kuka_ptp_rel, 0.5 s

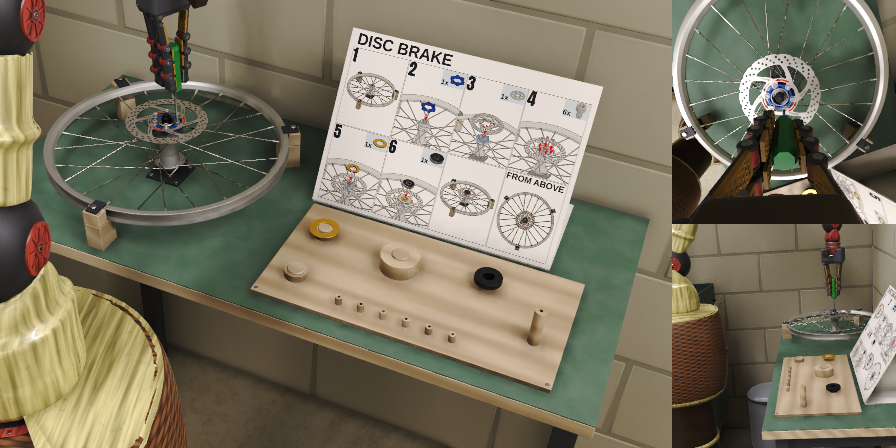R joints 3 23 26 77 0 53 -55, 675 -32 201, 0 0 -100, 78 -62 0, 21. Torso joints 251. Base. Camera -619 -385 969, 78 4 -63, 9 -99 4

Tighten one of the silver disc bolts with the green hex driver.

PTP_REL {A1 -0.06, A2 0.01, A3 0.06, A4 -0.08, A5 -0.18, A6 -0.04, A7 -63.87}
GRIP(11.8)
